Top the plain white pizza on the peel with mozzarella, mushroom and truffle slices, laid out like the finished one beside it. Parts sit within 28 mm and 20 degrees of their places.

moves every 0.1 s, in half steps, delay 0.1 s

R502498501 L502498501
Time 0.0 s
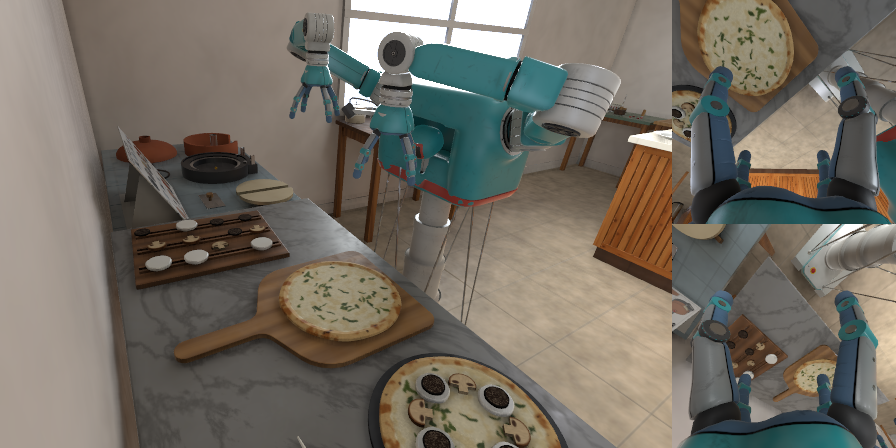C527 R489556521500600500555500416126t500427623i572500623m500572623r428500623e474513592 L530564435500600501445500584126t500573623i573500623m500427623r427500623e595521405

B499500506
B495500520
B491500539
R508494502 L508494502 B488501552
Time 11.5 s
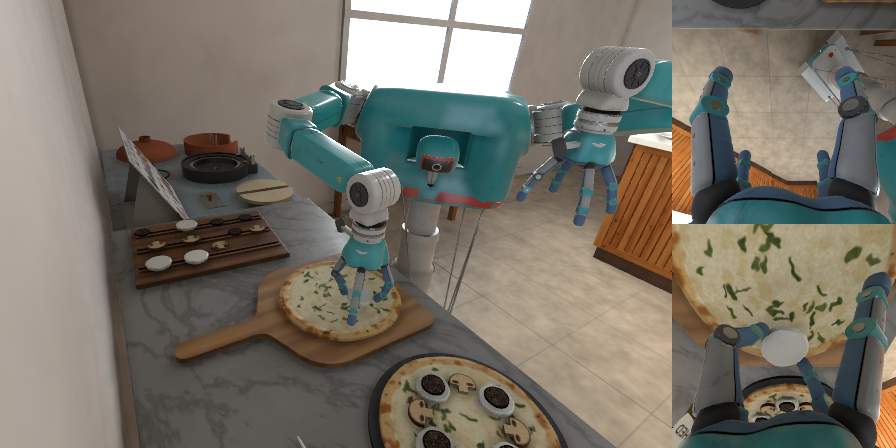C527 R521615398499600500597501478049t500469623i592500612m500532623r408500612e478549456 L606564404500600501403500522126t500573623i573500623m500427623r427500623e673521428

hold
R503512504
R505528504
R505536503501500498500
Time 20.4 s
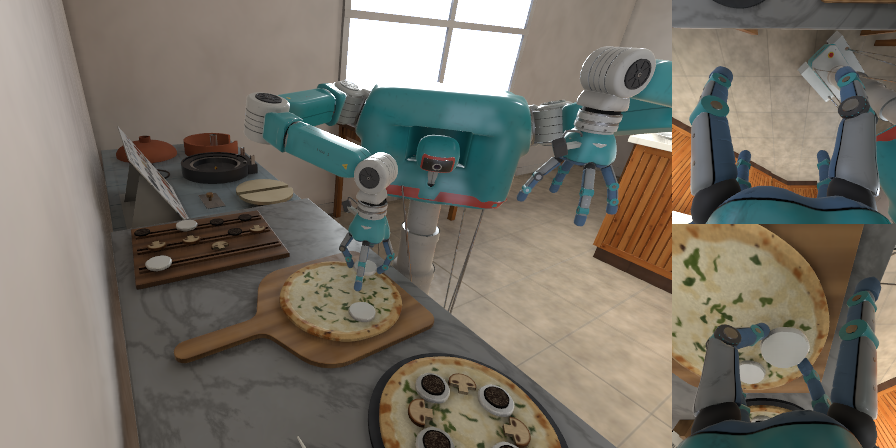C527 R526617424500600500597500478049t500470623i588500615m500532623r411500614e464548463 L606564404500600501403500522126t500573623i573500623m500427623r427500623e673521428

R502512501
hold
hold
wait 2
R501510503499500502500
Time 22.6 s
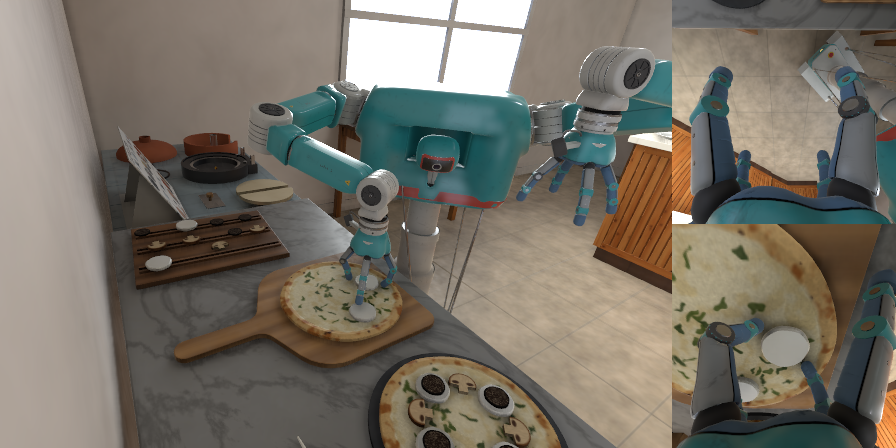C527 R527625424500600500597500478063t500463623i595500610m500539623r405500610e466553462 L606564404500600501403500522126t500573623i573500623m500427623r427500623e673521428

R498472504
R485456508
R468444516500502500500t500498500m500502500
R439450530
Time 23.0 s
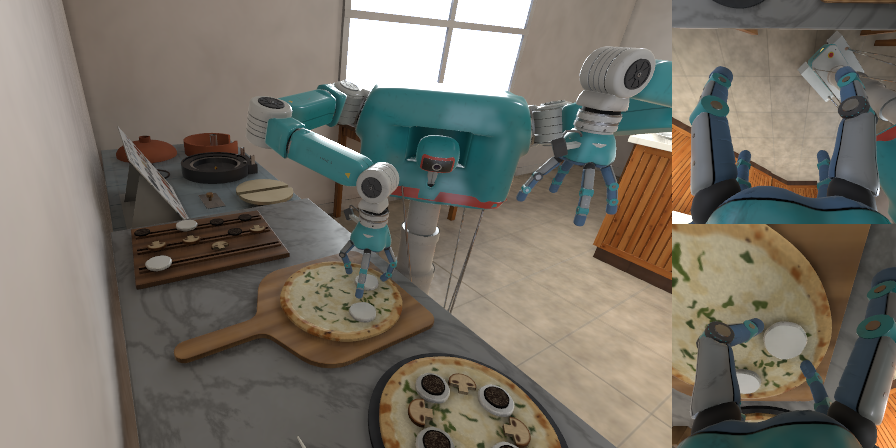C527 R525619424500600500597500478062t500463623i596500608m500538623r404500609e465549462 L606564404500600501403500522126t500573623i573500623m500427623r427500623e673521428

R413468542500504500500
R399484547500506500500
R399494547500506500500
R399498547500506500500
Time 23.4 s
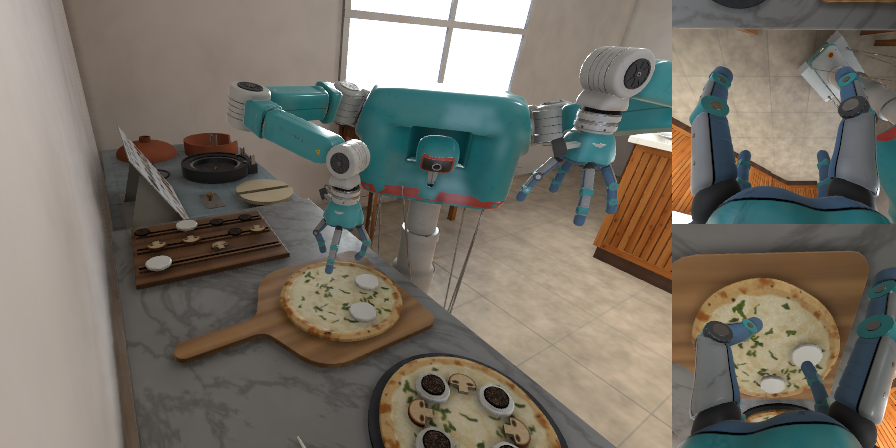C527 R508612432500600500597500475065t500461623i596500608m500539623r404500609e451543475 L606564404500600501403500522126t500573623i573500623m500427623r427500623e673521428

R399498548500506500500e445480585
R399496548502506501500
R399496547502506501500
R399498547500506500500
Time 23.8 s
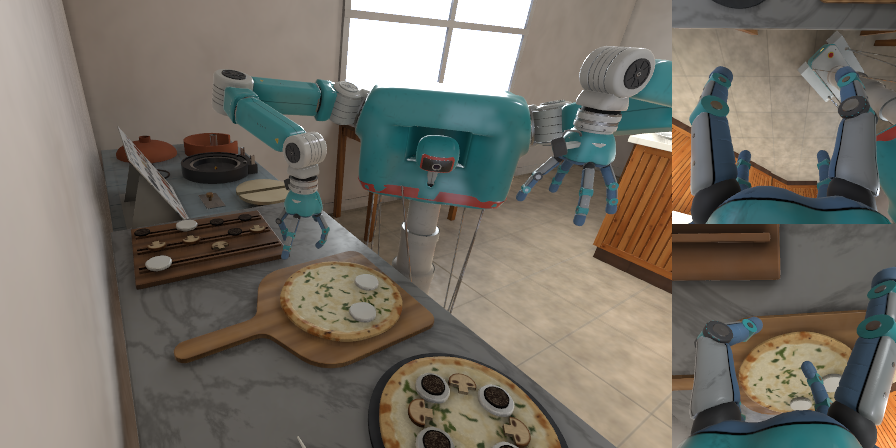C527 R486612442500600500596500470065t500461623i596500608m500539623r404500609e438539494 L606564404500600501403500522126t500573623i573500623m500427623r427500623e673521428

R399498547500506500500
R399496547500506500500
R398496546500506500500
R398498546500506500500
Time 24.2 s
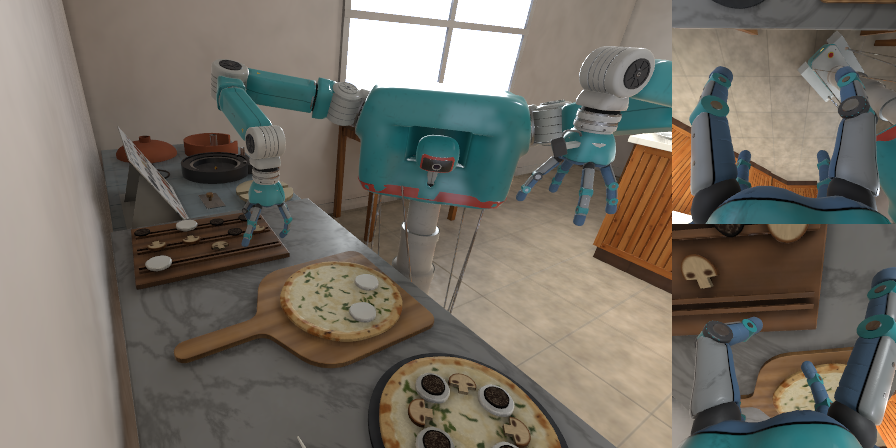C527 R464612452500600500594500466065t500461623i596500608m500539623r404500609e432536514 L606564404500600501403500522126t500573623i573500623m500427623r427500623e673521428

R398498546500506500500
R399496547500506500500
R399496548499506502500
R399498547499506502500
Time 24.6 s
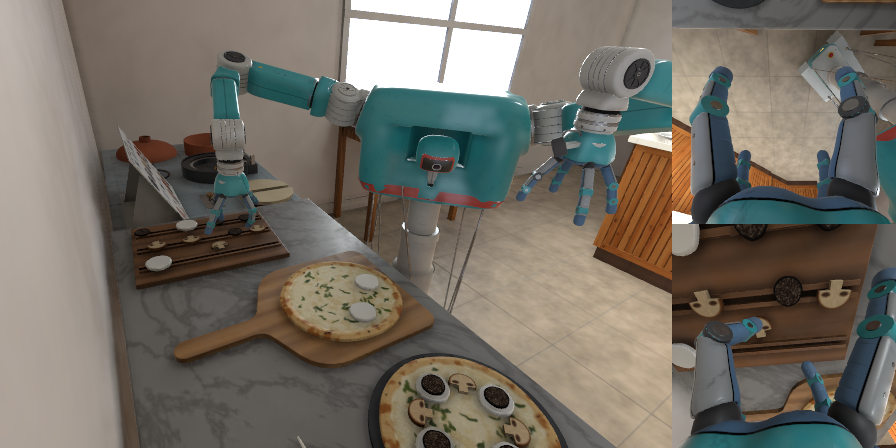C527 R442612462501600500592499462065t500461623i596500608m500539623r404500609e431532529 L606564404500600501403500522126t500573623i573500623m500427623r427500623e673521428

R400498545500506500500
R402496546500506500500
R408496542500506500500
R429496532500506500500
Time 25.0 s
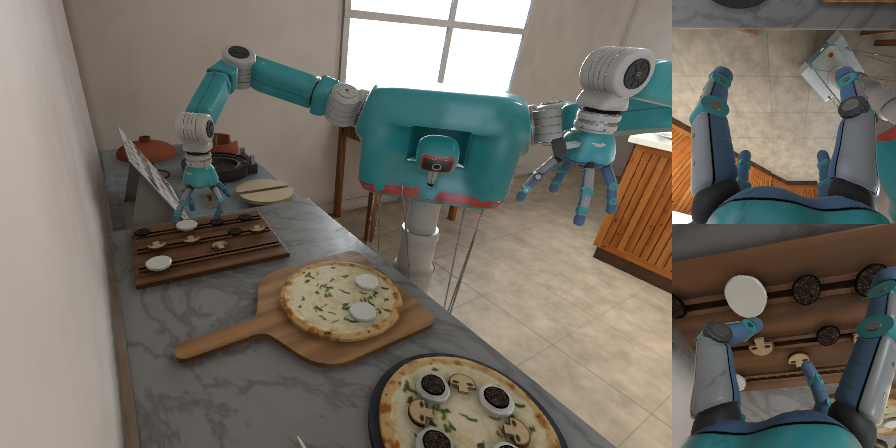C527 R420612472500600500591500458065t500461623i596500608m500539623r404500609e433529538 L606564404500600501403500522126t500573623i573500623m500427623r427500623e673521428

R451498523502506501500
R473498514
R490498506499502502500
R496498503
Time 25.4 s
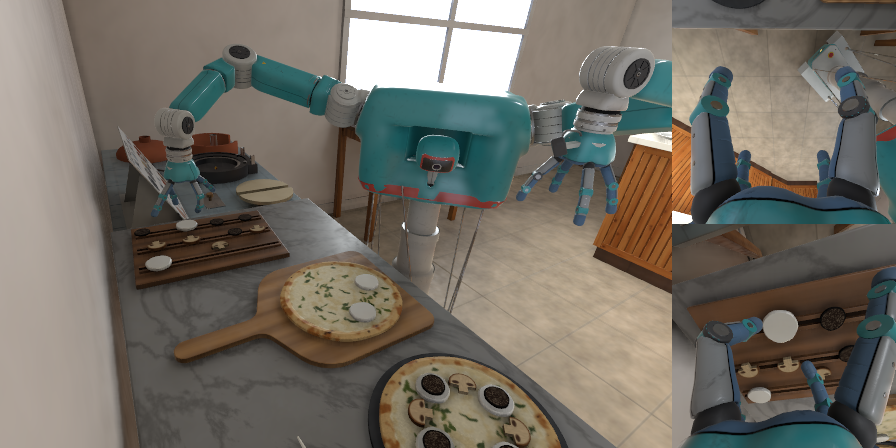C527 R408612477500600500589500454065t500461623i596500608m500539623r404500609e433529539 L606564404500600501403500522126t500573623i573500623m500427623r427500623e673521428

hold
hold
hold
R498522499500502500500
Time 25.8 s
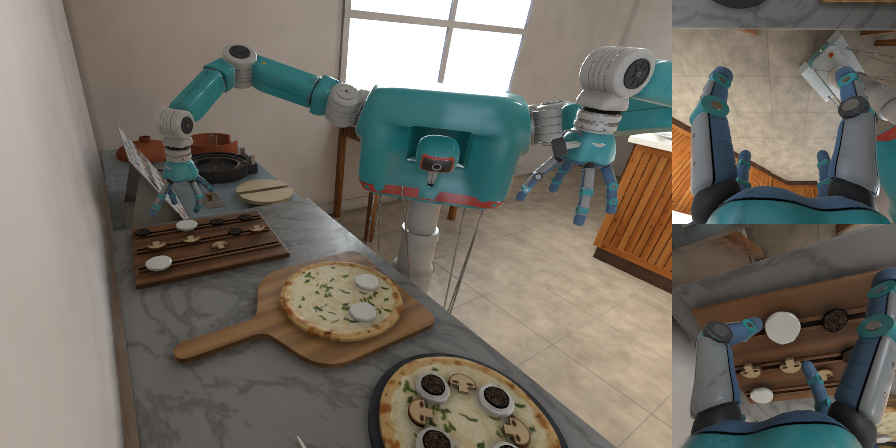C527 R407612477500600500589500454065t500461623i596500608m500539623r404500609e433529539 L606564404500600501403500522126t500573623i573500623m500427623r427500623e673521428

R497548496500504500500
R495556496500506500500
R496550498500506500500e494518477
R499532502500504500500e497508483
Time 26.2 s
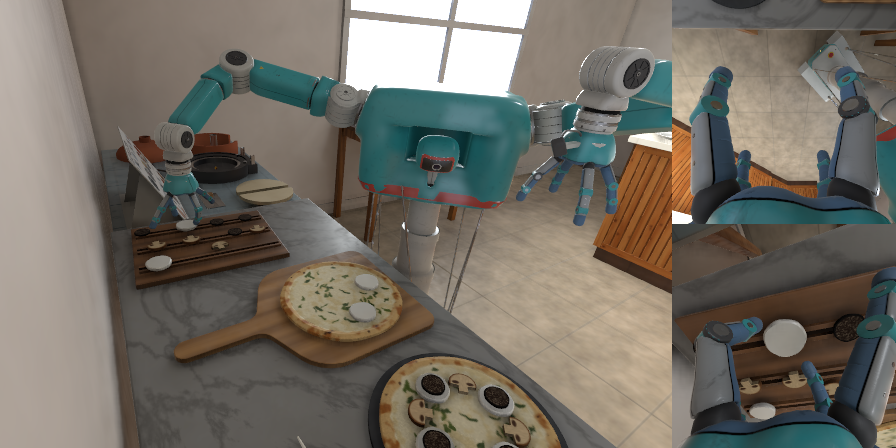C527 R407622476500600500587500451065t500461623i596500608m500539623r404500609e432532536 L606564404500600501403500522126t500573623i573500623m500427623r427500623e673521428

R500516500
hold
hold
hold
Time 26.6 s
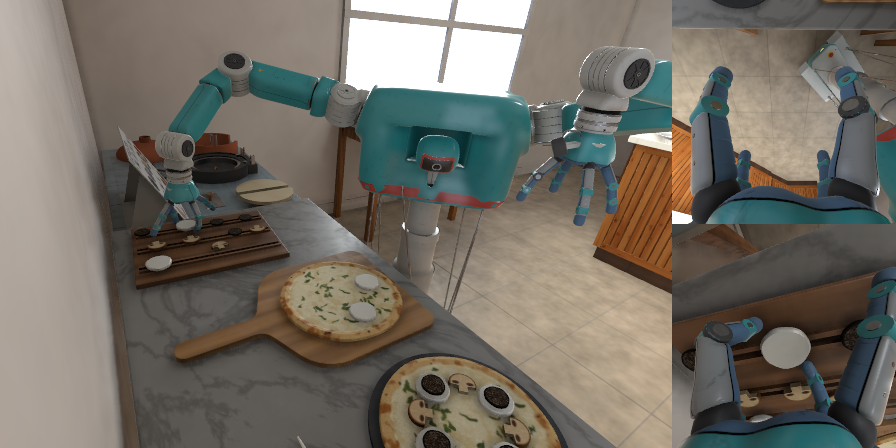C527 R407626476500600500587500450065t500461623i596500608m500539623r404500609e431533533 L606564404500600501403500522126t500573623i573500623m500427623r427500623e673521428

Rt500508500m500492500
Rt500511500m500488500
Rt500511500m500488500
Rt500501500m500497500
Rt500501499i498500502m500497499r503500502
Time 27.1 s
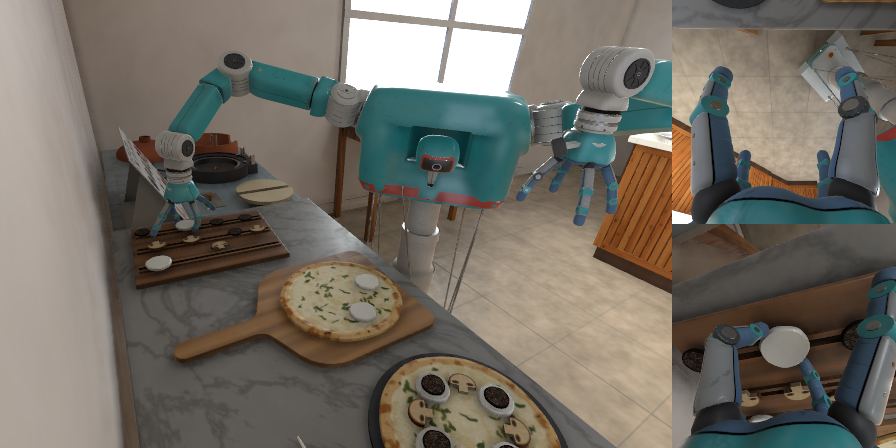C527 R407626476500600500587500450050t500469623i596500608m500532624r404500609e431533533 L606564404500600501403500522126t500573623i573500623m500427623r427500623e673521428

Rr505500504
Rt500505499i497500503m500494499
Ri496500504
Ri495500504m500495499r503500503
Ri497500503r503500502
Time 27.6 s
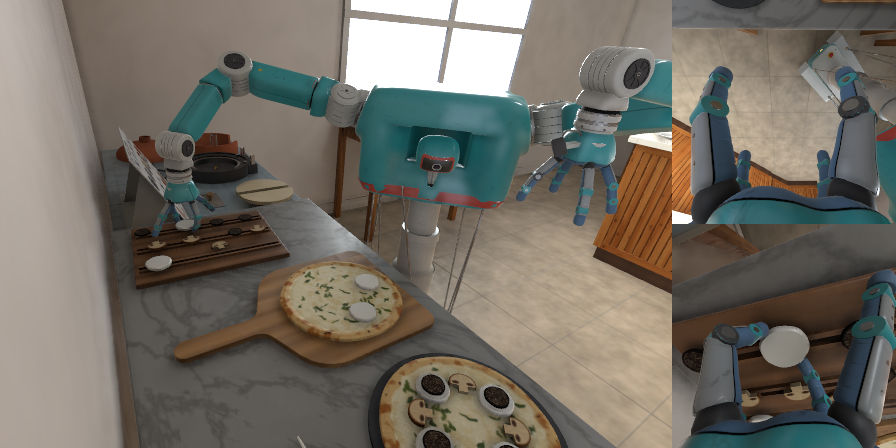C527 R407626476500600500587500450050t500469623i594500611m500532623r408500612e431533533 L606564404500600501403500522126t500573623i573500623m500427623r427500623e673521428

hold
R499492502
R501480503
R506462496
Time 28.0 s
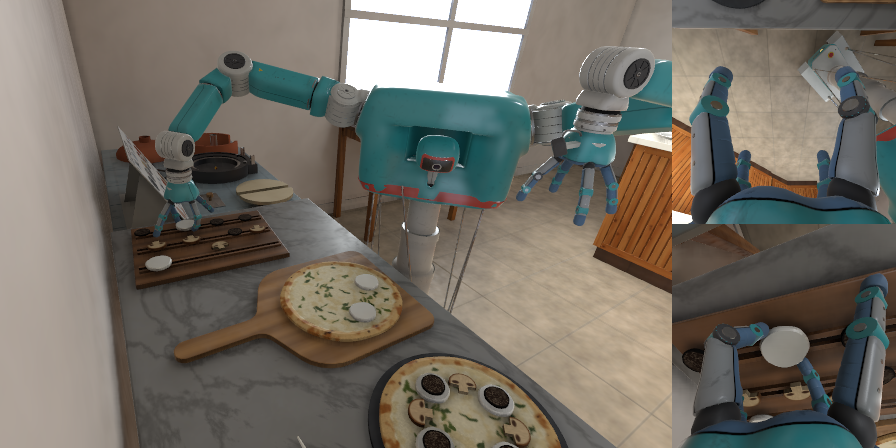C527 R407626476500600500587500450049t500469623i591500613m500532623r412500614e431533534 L606564404500600501403500522126t500573623i573500623m500427623r427500623e673521428

R516444490
R535442475
R559454456
R575472443
